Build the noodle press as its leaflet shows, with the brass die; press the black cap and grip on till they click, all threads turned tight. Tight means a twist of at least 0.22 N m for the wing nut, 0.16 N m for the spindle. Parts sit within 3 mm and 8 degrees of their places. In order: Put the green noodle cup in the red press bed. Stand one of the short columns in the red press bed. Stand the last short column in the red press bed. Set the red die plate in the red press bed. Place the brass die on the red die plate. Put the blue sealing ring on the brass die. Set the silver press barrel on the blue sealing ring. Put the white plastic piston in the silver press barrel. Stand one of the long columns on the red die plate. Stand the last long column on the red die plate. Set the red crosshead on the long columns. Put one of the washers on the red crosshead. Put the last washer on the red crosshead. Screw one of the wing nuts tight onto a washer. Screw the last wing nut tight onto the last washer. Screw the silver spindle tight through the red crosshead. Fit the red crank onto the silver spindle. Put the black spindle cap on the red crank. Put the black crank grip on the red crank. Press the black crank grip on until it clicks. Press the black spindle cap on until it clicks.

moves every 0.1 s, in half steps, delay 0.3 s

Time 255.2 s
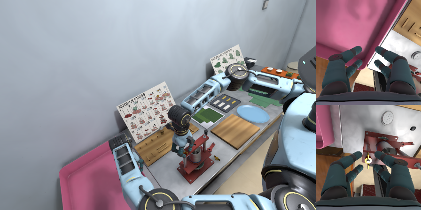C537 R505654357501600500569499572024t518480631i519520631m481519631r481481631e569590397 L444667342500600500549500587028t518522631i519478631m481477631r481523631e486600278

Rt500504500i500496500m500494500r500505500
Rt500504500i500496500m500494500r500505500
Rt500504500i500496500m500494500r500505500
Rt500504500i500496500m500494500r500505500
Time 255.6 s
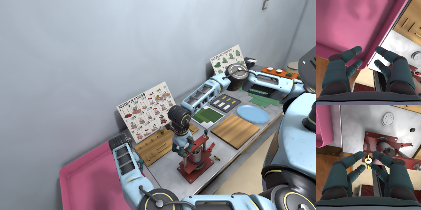C537 R505654357501600500569499572015t518485631i519516631m481513631r481486631e569590397 L444667342500600500549500587028t518522631i519478631m481477631r481523631e486600278

Rt500504500i500496500m500495500r500505500
Rt500504500i500496500m500499499r500501500
R502500499498502501500t500504500i500501500m500500499r500500499
R502500499498530501500t500502500r500500499e500494496
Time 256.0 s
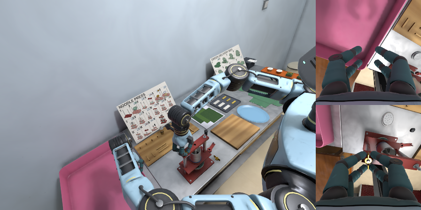C537 R505653357501600500569499572006t518490631i519511631m481508632r481491632e569590397 L444667342500600500549500587028t518522631i519478631m481477631r481523631e486600278

R504500500500564500500t500509495i500484492m500480490r500519491
R504500500500594500500t500521487i500466478m500462474r500535477
R504498500500608500500t500530477i500456461m500453455r500545459
R504498500500612500500r500544459
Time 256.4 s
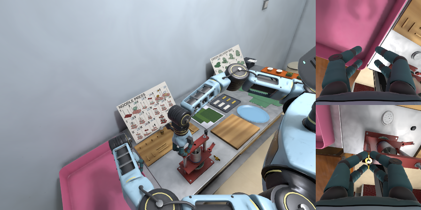C537 R505654357501600500578500562000t518493630i519509630m481508631r481492630e570589397 L444667342500600500549500587028t518522631i519478631m481477631r481523631e486600278

R504498498503612501500i500459462
R504498498503602501500
R502498499501590502500
R502498499500580500500
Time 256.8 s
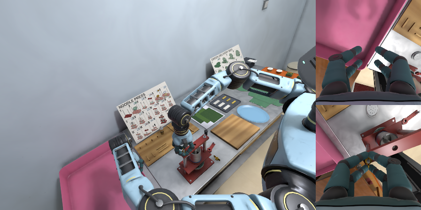C537 R505654357501600499600499504000t518494629i519507629m481507631r481494630e570587396 L444667342500600500549500587028t518522631i519478631m481477631r481523631e486600278

R502498499500574500500
R502498499502554499500
hold
R502498499500512500500
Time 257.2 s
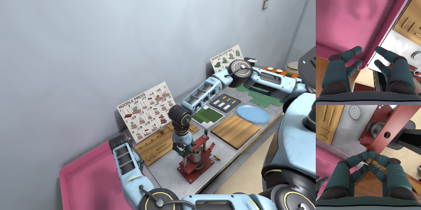C537 R505654357500600499590499456000t518494629i519507629m481507631r481494630e570585395 L445666342500600500549500587028t518522631i519478631m481477631r481523631e486600278

hold
hold
hold
R502498499503524501500
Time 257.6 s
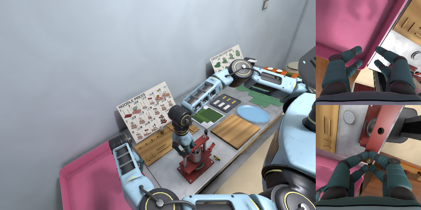C537 R505654357500600499583499444000t518494629i519507629m481507631r481494630e570585395 L444667342500600500549500587028t518522631i519478631m481477631r481523631e486600278

R502498499503546501500e502488488
R502498499502564499500
R502498499500568500500
R502498499500550500500
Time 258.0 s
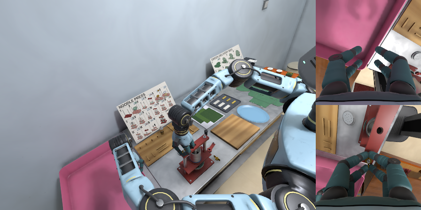C537 R505654357500600500577500436000t518494629i519507629m481507631r481494630e571584394 L444667342500600500549500587028t518522631i519478631m481477631r481523631e486600278

hold
hold
Ri500460464
hold
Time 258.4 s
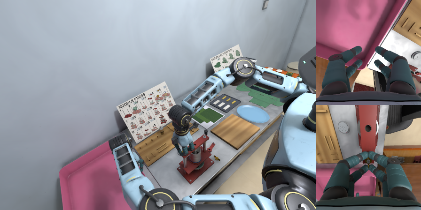C537 R505654357500600499555499416000t518493629i519506629m481507631r481494630e571582393 L445667342500600500549500587028t518522631i519478631m481477631r481523631e486600278

hold
R500498500500520500500
R500498500500536500500
R500498500502550499500
R500498500502552499500
R500498500502538499500
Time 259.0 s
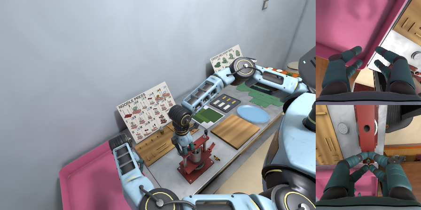C537 R505654357500600499550499413000t518493629i519506629m481507631r481494630e571582393 L445667342500600500549500587028t518522631i519478631m481477631r481523631e486600278

R501498502500522500500
hold
hold
hold
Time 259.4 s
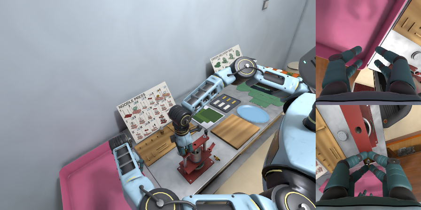C537 R505654357500600500527500404000t518492630i519505629m481507631r481495630e571581392 L445666342500600500549500587028t518522631i519478631m481477631r481523631e486600278

Rt501517491i500477486m500471482r500525484
Rt501500500i500500499m500499500r500499500
Rt500498500i500502500m500502500r500498500
Rt500496500i500504500m500503500r500496500
Rt500495500i500506500m500507499r500492500
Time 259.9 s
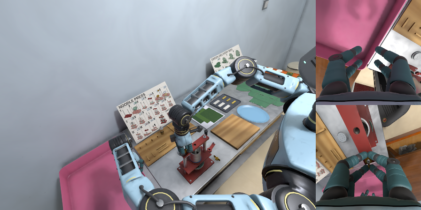C537 R505654357500600499526499403000t518491630i519506630m481509632r481495630e571581392 L445666342500600500549500587028t518522631i519478631m481477631r481523631e486600278

Rt500493501i500508501r500492501
Rt500497501i500506501
Rm500501499
Rr500498500
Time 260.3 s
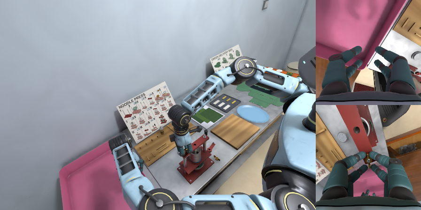C537 R504654357500600499525499403011t518485630i519512630m481515632r481488630e571581392 L444667342500600500549500587028t518522631i519478631m481477631r481523631e486600278

R504498498m500499500
R504486498r500499500
R504464498
R507446501501498502500t500499500i500502500m500501500r500499500
R512438504501490502500i500502501
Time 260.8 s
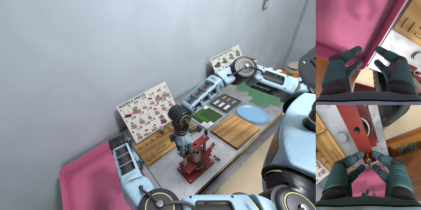C537 R505653357500600499525499403015t518484631i519515630m481516631r481484631e571580392 L444667342500600500549500587028t518522631i519478631m481477631r481523631e486600278

R529452507500472500500
R550474512500446500500
R574496517500420500500
R593510522500400500500
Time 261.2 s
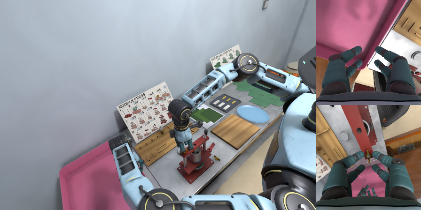C537 R506645358500600500530500405017t518483631i519517631m481517631r481484631e574576393 L444667342500600500549500587028t518522631i519478631m481477631r481523631e486600278

R605516524499388498500
R609520524501382497500e555500575
R609522524501382497500e555504570
R607522523502384499500
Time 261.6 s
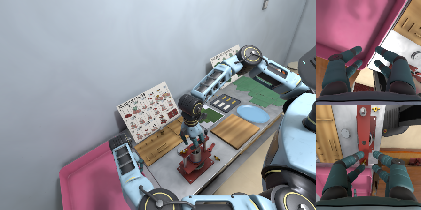C537 R519645361499600500573500432018t518483631i519517631m481517631r481483631e581574404 L444667342500600500549500587028t518522631i519478631m481477631r481523631e486600278

R595522519499398498500
R573520515499420498500
R557522511499440498500
R547526509499450498500
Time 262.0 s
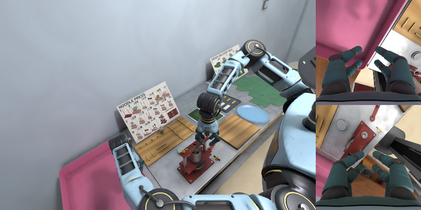C537 R537649364499600500600501491018t518483631i519517631m481517631r481483631e591575415 L444667342500600500549500587028t518522631i519478631m481477631r481523631e486600278

R541532509502456499500
R535534507502464499500
R531542507500470500500
R531556507499470498500
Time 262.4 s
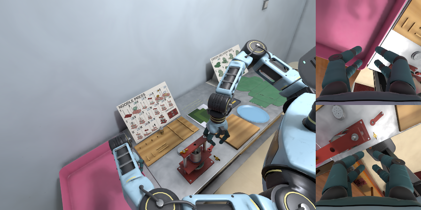C537 R545653366500600500597500523018t518483631i519517631m481517631r481483631e595578421 L444667342500600500549500587028t518522631i519478631m481477631r481523631e486600278

R531570507499470498500
R531576507500470500500
R528574506500472500500
R524564505501476502500e492522506
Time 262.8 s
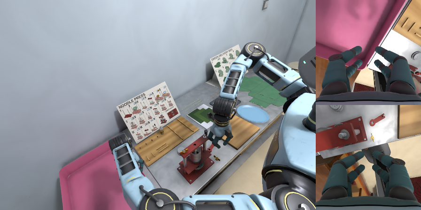C537 R550662367500600500591500541018t518483631i519517631m481517631r481483631e595582423 L444667342500600500549500587028t518522631i519478631m481477631r481523631e486600278

R523572503500478500500
R523594503500478500500
R523614503500480500500
R517620504501484502500
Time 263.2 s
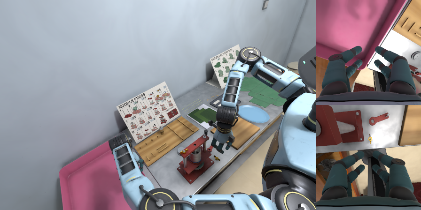C537 R553674368500600500584500554018t518483631i519517631m481517631r481483631e594586425 L444666342500600500549500587028t518522631i519478631m481477631r481523631e486600278

R510600502
R506572500
R504542498
hold
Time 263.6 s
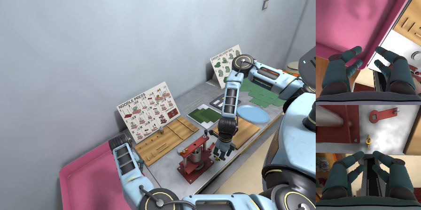C537 R556693369501600500578499562018t518483631i519517631m481517631r481483631e588596424 L444667342500600500549500587028t518522631i519478631m481477631r481523631e486600278

R503508501
hold
hold
hold
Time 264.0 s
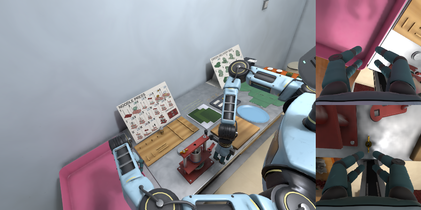C537 R556698369500600500578500562018t518483631i519517631m481517631r481483631e586600423 L444667342500600500549500587028t518522631i519478631m481477631r481523631e486600278

R503516501
R503530501498498501500e491516495
R503540501
R503536501
R504524500
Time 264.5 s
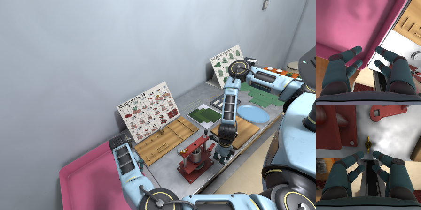C537 R556700369500600500578500562018t518483631i519517631m481517631r481483631e586601423 L444667342500600500549500587028t518522631i519478631m481477631r481523631e486600278

hold
hold
R502500499t500505500i500494500m500495500r500505500
hold
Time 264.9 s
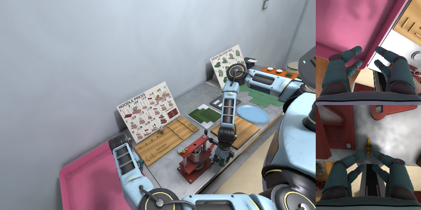C537 R556705369500600500578500563018t518483631i519517631m481517631r481483631e585603423 L444667342500600500549500587028t518522631i519478631m481477631r481523631e486600278

Rt500505500i500494500m500495500
Rt500505500i500494500m500495500r500505500
Rt500505500i500494500m500495500r500505500
Rt500505500i500494500m500495500
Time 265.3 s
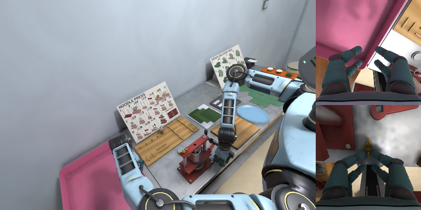C537 R556705369500600500578500563009t518487631i519513631m481514631r481487631e585604423 L444667342500600500549500587028t518522631i519478631m481477631r481523631e486600278

Rt501500500i500499499m500495500r500505500
Rt500502500i500497499m500499500r500501500
Rt500509496i500486493m500490495r500510495
Rt500516492i500476487m500480488r500520488
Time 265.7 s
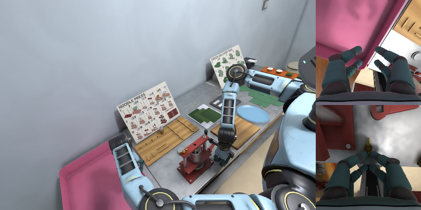C537 R556705369500600500578500563001t518492632i519509632m481508631r481492631e585604423 L444667342500600500549500587028t518522631i519478631m481477631r481523631e486600278

Rt500519488i500470481m500474483r500525483
Rt500518490i500471482r500524485
Rm500476485
R503492501
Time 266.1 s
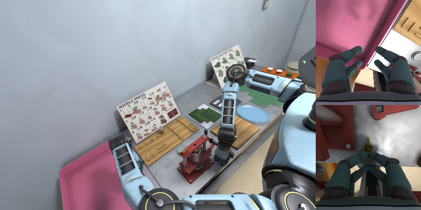C537 R556705369500600500578500563000t518493631i519507631m481505630r481495630e585604423 L444667342500600500549500587028t518522631i519478631m481477631r481523631e486600278

R503480501
R503452501
R502418499
R500382500500498500500
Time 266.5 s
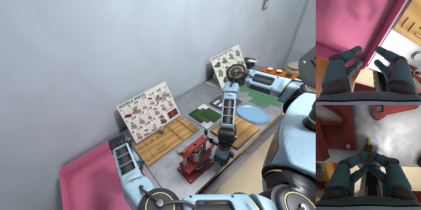C537 R556705369500600500578500563000t518494630i519507631m481505630r481495629e585603423 L444667342500600500549500587028t518522631i519478631m481477631r481523631e486600278

R501356502500492500500
R499348503500486500500
R497352503502478499500e556426509
R495376504501474497500e545442503
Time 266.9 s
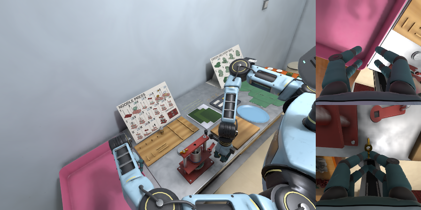C537 R556691369499600500578501563000t518494630i519507631m481505630r481495629e591593425 L444667342500600500549500587028t518522631i519478631m481477631r481523631e486600278

R495408504501476497500
R493426505499476498500
R492424508499468498500
R488416512500456500500
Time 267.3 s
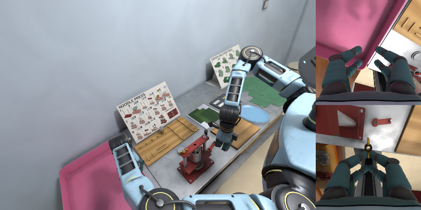C537 R555668370499600500570500572000t518494630i519507631m481505630r481495629e599583426 L445667342500600500549500587028t518522631i519478631m481477631r481523631e486600278

R484414513500442500500
R484428513500438500500
R486450512500444500500
R484470513500442500500i500470481
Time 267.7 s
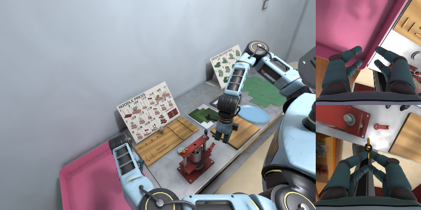C537 R553655371500600500554500584000t518494630i519507631m481505630r481495629e603580427 L444667342500600500549500587028t518522631i519478631m481477631r481523631e486600278

R479478517500428500500
R472480522500406500500e491518504
R469482524500392500500e486520504
R465486525500384500500e484522504
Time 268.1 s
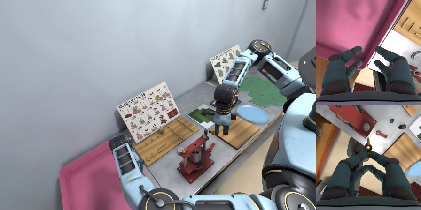C537 R550646373500600500522500598000t518494630i519507631m481505630r481495629e603581428 L444667342500600500549500587028t518522631i519478631m481477631r481523631e486600278

R465488525500380500500e482526503
R464490528500380500500e481526501
R466490527500380500500e483524501
R466492527500380500500e480526500
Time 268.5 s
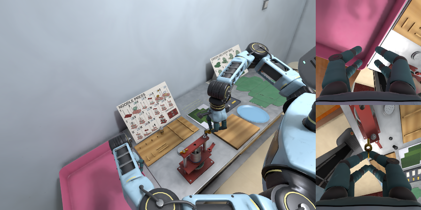C537 R544643377501600500462500593000t518494630i519507631m481505630r481495629e601584428 L444666342500600500549500587028t518522631i519478631m481477631r481523631e486600278

R466494527500378500500e480522498
R467502525500386500500
R471512523500396500500
R479524517500422500500
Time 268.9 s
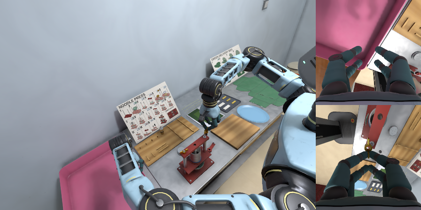C537 R538642382501600500412501547000t518494630i519507631m481505630r481495629e598588428 L444667342500600500549500587028t518522631i519478631m481477631r481523631e486600278

R489532511500452500500
R497530503501478502500
R501520502
hold
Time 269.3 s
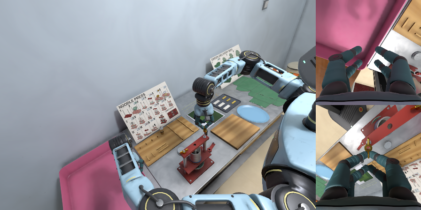C537 R533644386502600500400502493000t518494630i519507631m481505630r481495629e596593428 L444667342500600500549500587028t518522631i519478631m481477631r481523631e486600278

R502504499
hold
hold
hold
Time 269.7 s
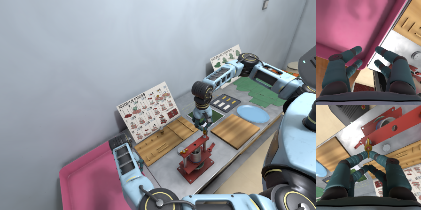C537 R532648386501600501401501487000t518494630i519507631m481505630r481495629e595594429 L444667342500600500549500587028t518522631i519478631m481477631r481523631e486600278

R506500498496498506500
R507502495495496513500
R507504495495494513500
R506504498496496510500
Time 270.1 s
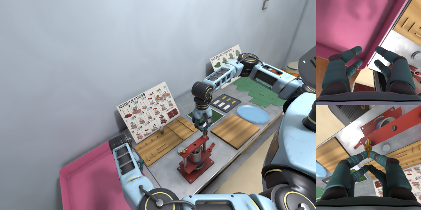C537 R532648386500600501401500487000t518494630i519507631m481505630r481495629e596594429 L444667342500600500549500587028t518522631i519478631m481477631r481523631e486600278

hold
R502502499
R502502499
hold
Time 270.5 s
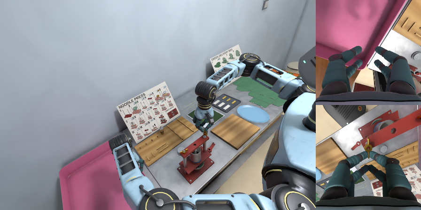C537 R533649385494600498401494484000t518494630i519507631m481505630r481495629e599595431 L445666342500600500549500587028t518522631i519478631m481477631r481523631e486600278

hold
hold
R503500501499498498500
R502500499499494498500
R502502499
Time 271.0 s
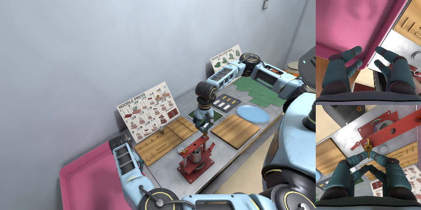C537 R533649385494600498401493484000t518494630i519507631m481505630r481495629e599595431 L444667342500600500549500587028t518522631i519478631m481477631r481523631e486600278

R502502499
R502504499
hold
R503504501
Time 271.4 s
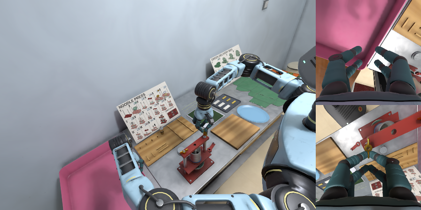C537 R532650385495600497402494482000t518494630i519507631m481505630r481495629e598596431 L444667342500600500549500587028t518522631i519478631m481477631r481523631e486600278

R503506501
R504506500
R504506498
Rt500516491i501470480
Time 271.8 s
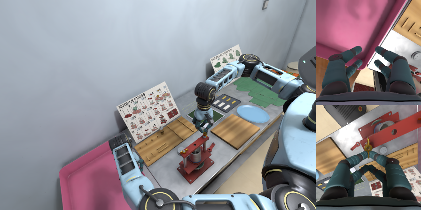C537 R532650385495600497402494482000t518494630i519507631m481505630r481495629e598596431 L444667342500600500549500587028t518522631i519478631m481477631r481523631e486600278

hold
R503500501
hold
hold
